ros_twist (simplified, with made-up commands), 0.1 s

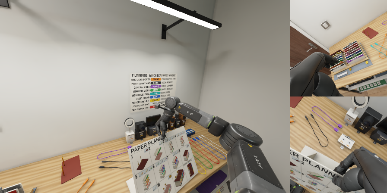R 418 -439 252, -45 29 -85, 88 -4 -48, 0, tips 15 38 125, 24 51 126, 6 51 124, -10 43 56, -22 41 51. L 271 340 477, 0 0 -100, -100 0 0, 96, tips 15 12 123, 21 -106 124, 4 -106 125, -13 -107 122, -28 -104 102. Base. Head -37 13. Camera 80 -56 631, 78 -58 -25, -60 -80 2

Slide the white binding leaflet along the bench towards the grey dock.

right_twist: {linear: {x: -0.002, y: -0.007, z: 0.004}, angular: {x: 0.00, y: 0.00, z: 0.00}}
right_gripper: {position: 0.000}
right_thumb: {thumb_x: 0.000, thumb_y: 0.000, thumb_z: 0.000}
right_index: {index_x: 0.000, index_y: 0.000, index_z: 0.000}
right_middle: {middle_x: 0.000, middle_y: 0.000, middle_z: 0.000}
right_ring: {ring_x: 0.000, ring_y: 0.000, ring_z: 0.000}
right_little: {little_x: 0.000, little_y: 0.000, little_z: 0.000}
left_twist: {linear: {x: 0.000, y: 0.000, z: 0.000}, angular: {x: 0.00, y: 0.00, z: 0.00}}
left_gripper: {position: 0.096}
left_thumb: {thumb_x: 0.000, thumb_y: 0.000, thumb_z: 0.000}
left_index: {index_x: 0.000, index_y: 0.000, index_z: 0.000}
left_middle: {middle_x: 0.000, middle_y: 0.000, middle_z: 0.000}
left_ring: {ring_x: 0.000, ring_y: 0.000, ring_z: 0.000}
left_little: {little_x: 0.000, little_y: 0.000, little_z: 0.000}
cmd_vel: {linear: {x: 0.000, y: 0.000}, angular: {z: 0.00}}
head: {pan: 0.00, tilt: 0.00}
